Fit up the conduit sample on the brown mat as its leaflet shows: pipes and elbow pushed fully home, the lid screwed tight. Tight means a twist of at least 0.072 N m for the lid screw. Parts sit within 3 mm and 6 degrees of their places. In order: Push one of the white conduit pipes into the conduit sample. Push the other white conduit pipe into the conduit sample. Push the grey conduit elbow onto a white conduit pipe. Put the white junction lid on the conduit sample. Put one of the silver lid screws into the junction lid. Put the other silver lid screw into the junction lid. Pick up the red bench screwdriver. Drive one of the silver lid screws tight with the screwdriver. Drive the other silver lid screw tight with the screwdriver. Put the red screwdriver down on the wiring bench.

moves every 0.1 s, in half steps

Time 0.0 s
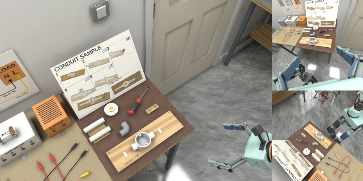C557 R567706325437567539550497586138e556606255

R500500500500500500460
R489502502501490497460
R475506506504472491460
R452514513506444482460
R429518518509418473460
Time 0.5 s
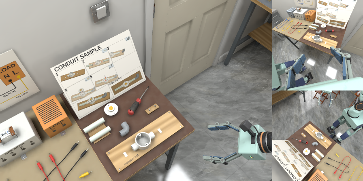C557 R560708327434572521521490597096e556607258

R415522522512402469460
R409522521513396471460
R412522521513396475467
R412522521514394477500
R413522523512394478500
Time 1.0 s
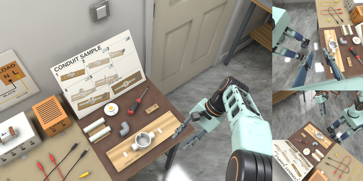C557 R536714332458587473426485566041e551611273

R411522524511396479500
R409524524510394482500
R407524525508394483500
R406524527505394481500
R403524529503394479500
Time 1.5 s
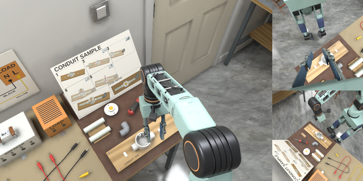C557 R511721339511592462404500470041e535619289

R400524529502394480500
R397524528501396478500
R399524530499402475500
R395524532495404473500
R396526534495408470500
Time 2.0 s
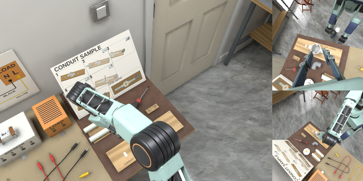C557 R482727348555583493471511405041e508634298

R398526533495414470500
R397524531496418467500
R398524533497422464500
R404528531498432466500
R412534529500440469500
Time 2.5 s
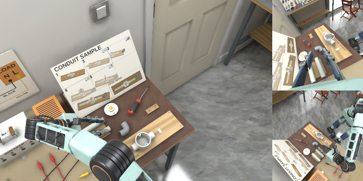C557 R454734356568564535543504410041e481654294

R437546523501456476500
R466560514502478487500
R489568509501492497500e486546508
R500568504500496500500
R503560501
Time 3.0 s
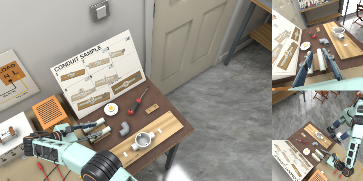C557 R448751358567558546557499418041e472670293

R500546500
R500526500
R501510502
R501502502
hold
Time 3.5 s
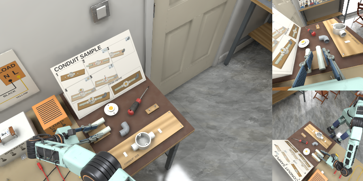C557 R448756359567558547557499418041e471674293

hold
R502504499
R503514498
R506522499
R504526500
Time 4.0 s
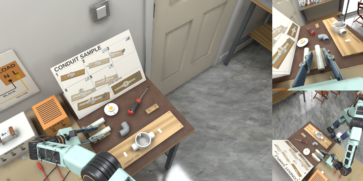C557 R449759358567558547557500418041e471674293

R502524499
R499520498
R500512500
R500506500
hold
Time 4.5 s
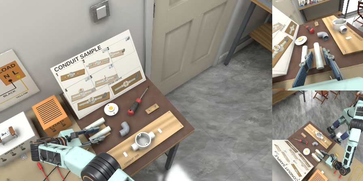C557 R449763358567558546557499418041e470677293

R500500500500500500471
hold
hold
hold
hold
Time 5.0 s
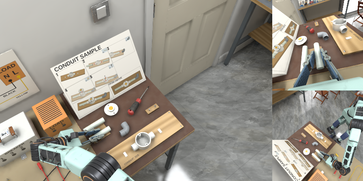C557 R449763358567558546557499418024e470678293

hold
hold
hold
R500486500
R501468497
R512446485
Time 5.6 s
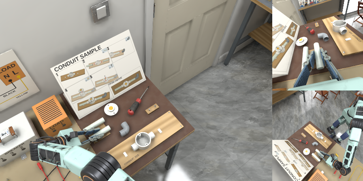C557 R449761358567558547557499418023e471675293

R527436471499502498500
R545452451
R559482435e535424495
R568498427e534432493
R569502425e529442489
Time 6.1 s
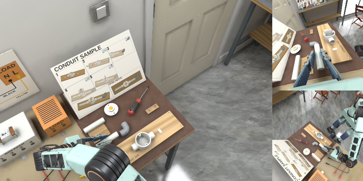C557 R461750344567558547558500418024e479653291

R563502431
R554504439
R538502455
R524502474
R510502489
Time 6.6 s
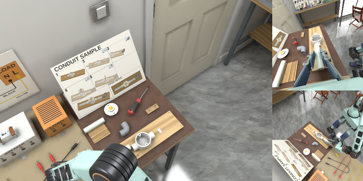C557 R474751330567558547557499418023e483643288

hold
hold
hold
R500512500502500499500
R501526502
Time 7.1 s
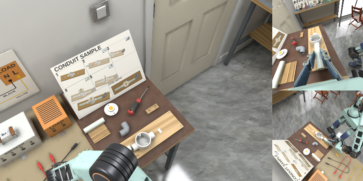C557 R474752330568557546557499418023e483644288

R501536502502500499500
R502538503502500499500
R507526507502498499500
R511512510
R512504509
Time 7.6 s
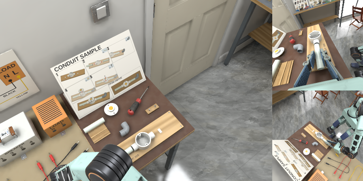C557 R476759331568555547557500418023e480650289

R514504508
R516504511
R521504515
R526504519
R517506513
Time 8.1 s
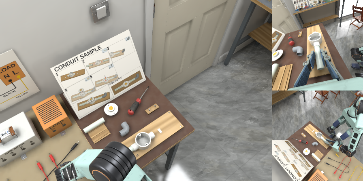C557 R480759334568556547557500418023e482648291

hold
R505506504
hold
hold
R504506502500500500519
R504504502
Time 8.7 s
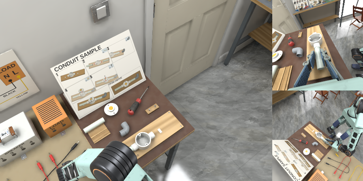C557 R481759335568556547557500418025e483648291

R504488502
R496464505
R474448523499500503500
R453450546496500505500
R437470565494500509500e505516520
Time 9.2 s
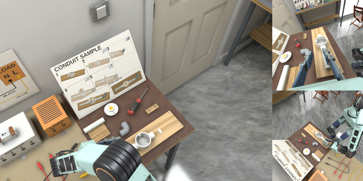C557 R474749342567559546557499418042e485644290

R427490576494500509500
R423498581495500508500
R420500580495498508500
R420500580495498510500
R422502579495498510500
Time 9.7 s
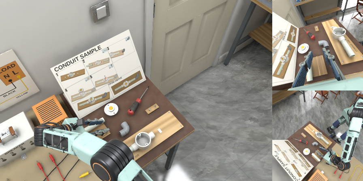C557 R453748364562567541556498417042e480660297

R435516566497496507500
R451532549499496506500
R470538528
R487532510
R496520500
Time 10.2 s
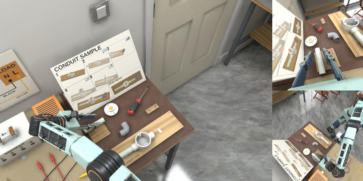C557 R444755372560570540557498418042e473682297

R498508501
hold
hold
R500508500
R500516500
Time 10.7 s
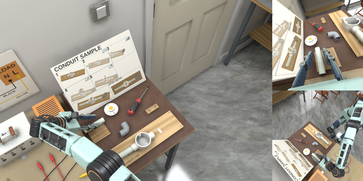C557 R444757372559570541557499418042e473683297

R497524499
R497524499
R500520500
R500516500
hold
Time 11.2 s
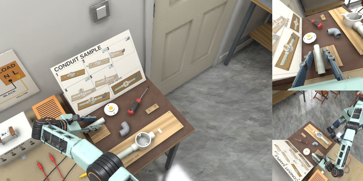C557 R444763372559570541557499418042e472687297

hold
R500500500498500501471
R500500500
hold
hold
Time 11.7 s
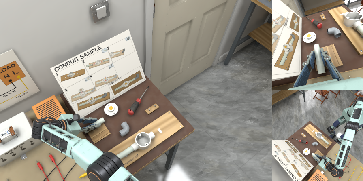C557 R444763372559570540557499418024e472687297

hold
hold
hold
hold
R500482500
R503462501
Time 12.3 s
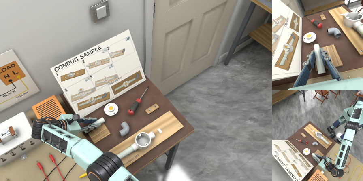C557 R444762372559570540557499418023e472686297

R519438500
R541428498
R571444496e560388521
R594472496500502500500e572398521
R606492496e569414516
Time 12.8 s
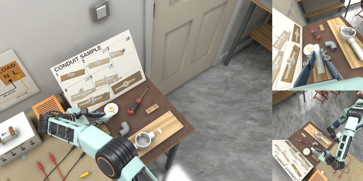C557 R458747372558570541558500418023e485661301

R606498493
R606500493
R606500493
R605500494
R607500495
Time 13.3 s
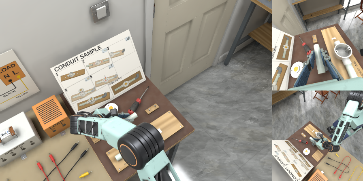C557 R487747370559570541557500418023e501642301

R607500495
R606500493e556464496
R605500494
R606500496
R600500494
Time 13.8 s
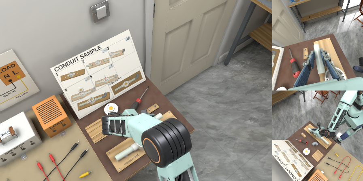C557 R516747369559570541557500418023e516632299

R586504494
R554514497
R523520500
R504516500
hold
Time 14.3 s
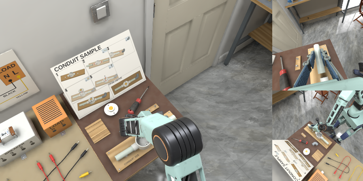C557 R529750368559570540557499418023e520630299

R500500500
hold
R500502500
R497512499
R496526498
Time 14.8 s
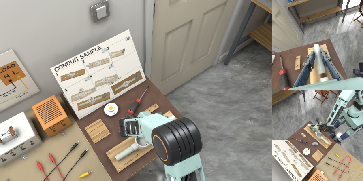C557 R529752368559570540557499418023e520631300

R496538498
R493542497
R490532495
R488516491
R488506491
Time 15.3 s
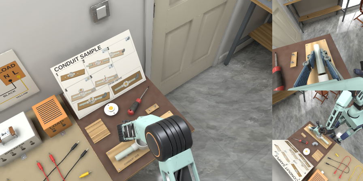C557 R527760367559570540557499418023e516636303

R488502491
R484502489
R477502486
R480500487
R485502491
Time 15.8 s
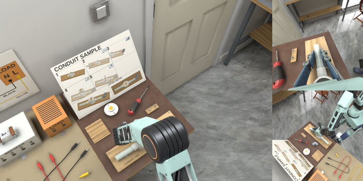C557 R522760364559570541557499418023e514636302

R491502494
hold
R497502499
hold
R497502499500500500518
R500502500
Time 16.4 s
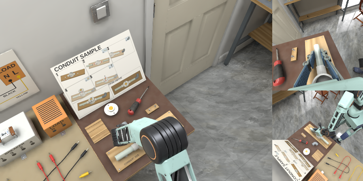C557 R521760363559570541557499418027e513636302

R503498501
R503484501
R494466499
R473448498502500499497
R448442497502502496500e493482481
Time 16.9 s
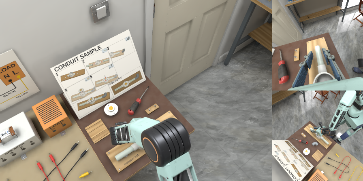C557 R519754363559569541557500418041e514633299

R422460496503502493500
R405486495505504492500
R395500494505504492500
R395502494506502491500
R397502493506502491500
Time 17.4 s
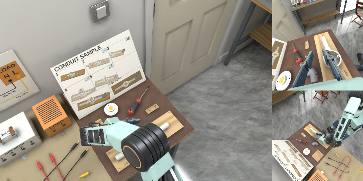C557 R494748361565564542555499416038e500640299

R403506495505502492500
R422520496504502495500
R448534497504500495500
R474538500
R491530501
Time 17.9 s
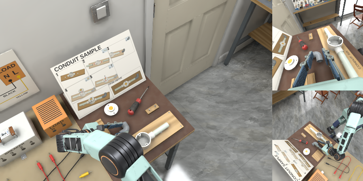C557 R476755360569559543553499415038e486655299

R498516501
hold
hold
hold
R500510500
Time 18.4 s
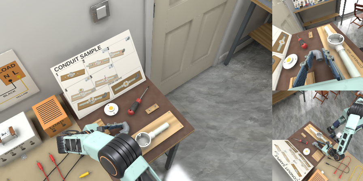C557 R476757360568559543554499416038e485656299

R500520500
R500526500e498518508
R500526500e498518508
R500524500501500502500e497516507
R499518498
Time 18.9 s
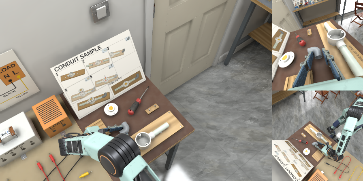C557 R476763360568559543554500416038e485660301

R500510500
hold
R500500500
R500500500500500500480
hold
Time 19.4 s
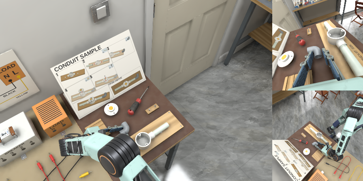C557 R476764360568559544554500416035e484661301

R500500500
hold
hold
hold
hold
hold
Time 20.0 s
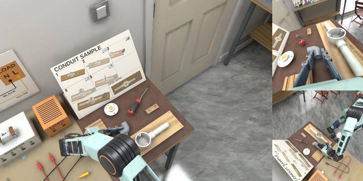C557 R476764360568559543554500416029e484661301

R500482500
R503462501
R513436502
R529422505
R558438511499500498500
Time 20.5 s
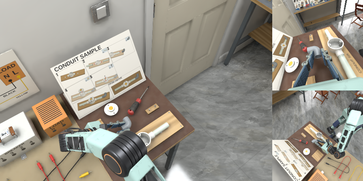C557 R481750361567559544554501416029e489651299

R588466516499500498500
R603488521499498498500
R604496520e556464507
R604500520e556470507
R603500521500498500500e553472505
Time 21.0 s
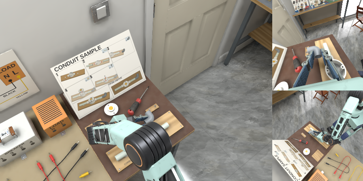C557 R508747367567559545556500417029e504639300

R605498522
R603498521
R597502520
R585504516499498498500
R556512510
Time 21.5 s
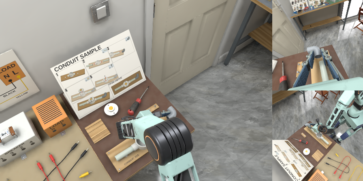C557 R534748372567559546557499418029e515633300

R524518504
R506514501
R500506500
hold
hold
